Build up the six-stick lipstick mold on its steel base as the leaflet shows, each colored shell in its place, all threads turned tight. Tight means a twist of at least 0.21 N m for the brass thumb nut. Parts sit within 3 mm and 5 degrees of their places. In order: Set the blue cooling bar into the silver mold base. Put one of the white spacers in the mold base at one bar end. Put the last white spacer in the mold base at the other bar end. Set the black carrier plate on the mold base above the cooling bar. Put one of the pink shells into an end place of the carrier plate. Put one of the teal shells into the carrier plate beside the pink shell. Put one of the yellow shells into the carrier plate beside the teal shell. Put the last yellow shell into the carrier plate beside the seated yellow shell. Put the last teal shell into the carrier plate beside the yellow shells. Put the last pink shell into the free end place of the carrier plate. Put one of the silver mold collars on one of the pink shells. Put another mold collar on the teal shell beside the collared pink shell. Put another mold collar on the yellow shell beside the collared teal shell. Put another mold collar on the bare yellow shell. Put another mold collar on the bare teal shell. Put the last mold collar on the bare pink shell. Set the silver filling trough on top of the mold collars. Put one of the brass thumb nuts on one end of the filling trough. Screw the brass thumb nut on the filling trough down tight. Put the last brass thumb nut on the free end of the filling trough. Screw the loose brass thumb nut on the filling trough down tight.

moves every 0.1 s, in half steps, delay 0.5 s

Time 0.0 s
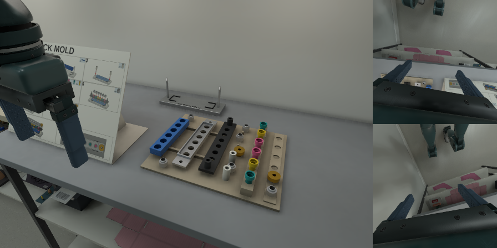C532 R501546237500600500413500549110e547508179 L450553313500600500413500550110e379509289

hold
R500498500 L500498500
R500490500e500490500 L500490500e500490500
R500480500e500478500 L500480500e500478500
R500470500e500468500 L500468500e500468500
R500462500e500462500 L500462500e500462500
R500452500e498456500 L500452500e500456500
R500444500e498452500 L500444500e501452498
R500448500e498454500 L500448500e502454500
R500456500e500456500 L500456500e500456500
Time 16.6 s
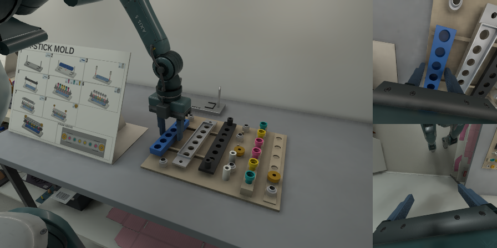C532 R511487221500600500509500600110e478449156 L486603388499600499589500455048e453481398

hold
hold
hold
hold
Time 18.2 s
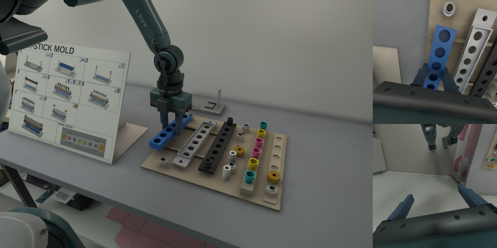C532 R511487221500600500509500600110e478449156 L487598392499600499584500445035e451477397

L513486538502538499500e489510501
L513488538502540499500
L513488538500540500500
L513488538500538500500
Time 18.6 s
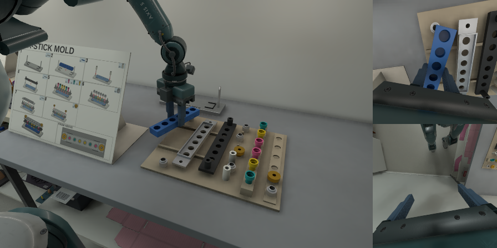C532 R511487221500600500509500600110e478449156 L490595399499600499568500427035e450476397

L514486540500538500500
L514486540500538500500
L514486540500538500500
L513488538500540500500
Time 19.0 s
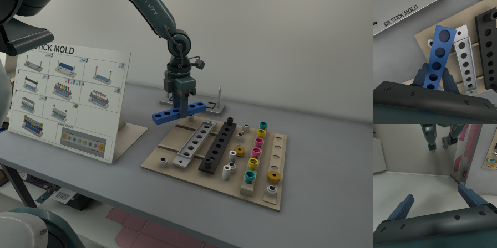C532 R511487221500600500509500600110e478449156 L493593408500600500543500410035e449478397

L513488538502540499500
L515490537502538499500
L513490538500538500500
L514490535500536500500
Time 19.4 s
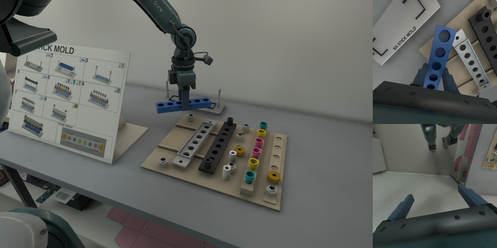C532 R511487221500600500509500600110e478449156 L496590415499600500520500402035e449479398

L511492533500532500500
L510496527500526500500
L508498523500522500500
L507500517500516500500
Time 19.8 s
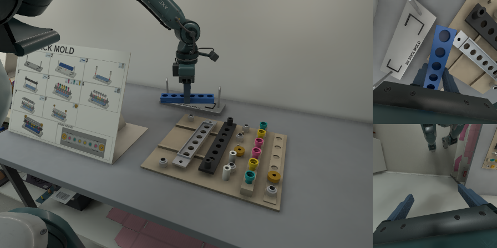C532 R511487221500600500509500600110e478449156 L500588424500600500489500401035e450483398

L504502512500510500500
L501502506500506500500
hold
hold
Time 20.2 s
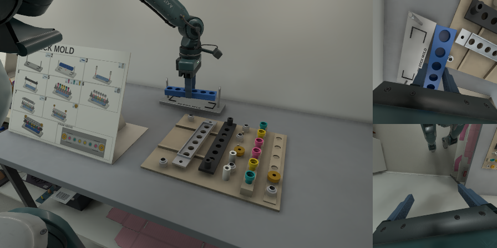C532 R511487221500600500509500600110e478449156 L502587430500600500469500405035e452485399

L500498500
hold
hold
L501502511500502500500
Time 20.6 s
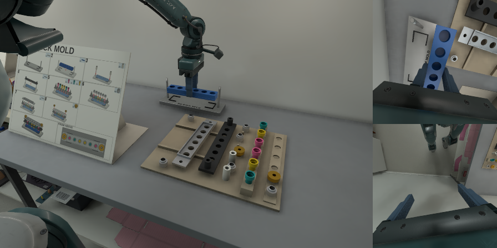C532 R511487221500600500509500600110e478449156 L503588432500600499461499408035e453487399

L500508522
L500516538
L500522547502502499500
L501526549
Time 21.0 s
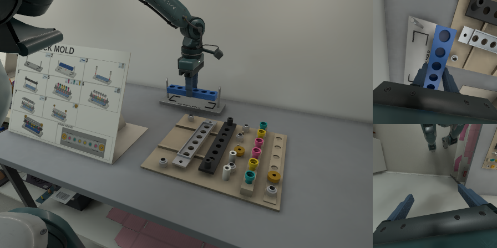C532 R511487221500600500509500600110e478449156 L503588433500600499461500408035e453487399

L501530545
L500532534
L500530521501502502500
L500522509
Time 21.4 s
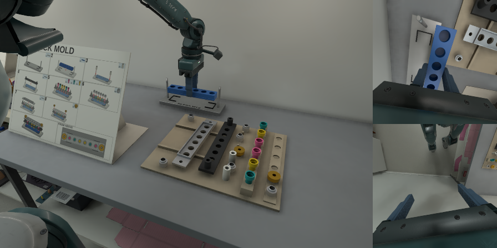C532 R511487221500600500509500600110e478449156 L503590437500600499460499408035e456490399

L499516503
L498508501
hold
hold
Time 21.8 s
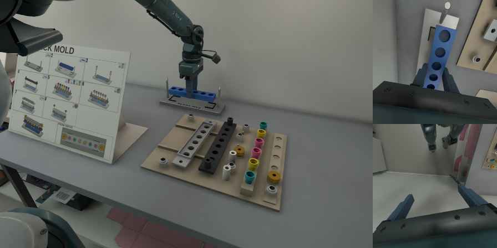C532 R512487221500600500509500600110e478449156 L503597446500600500459500409035e463498399

hold
hold
hold
hold
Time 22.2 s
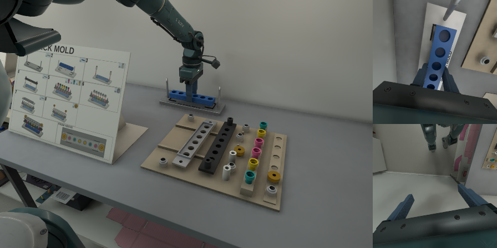C532 R511487221500600500509500600110e478449156 L503601447500600500458500409035e466502398

L501498502
L502500504
L502502504
L502504504
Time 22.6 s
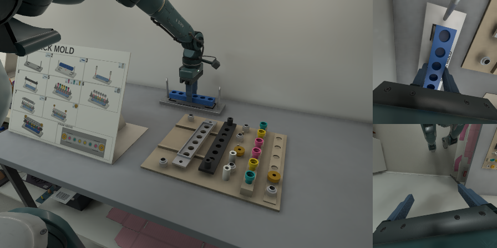C532 R511487221500600500509500600110e478449156 L503601447500600500458500409035e466502398

L500504504
L501504502499500498500
L500502500
L500502500
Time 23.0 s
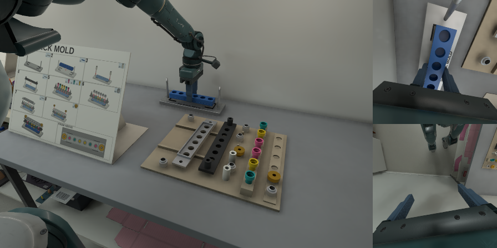C532 R511487221500600500509500600110e478449156 L503601448500600500458500409035e466503398

L500502500
L500504500
hold
L500502500
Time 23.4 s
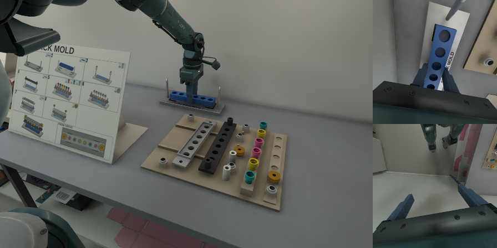C532 R512487221500600500509500600110e478449156 L504602448500600500459500409035e467504398

hold
L500500500
hold
hold
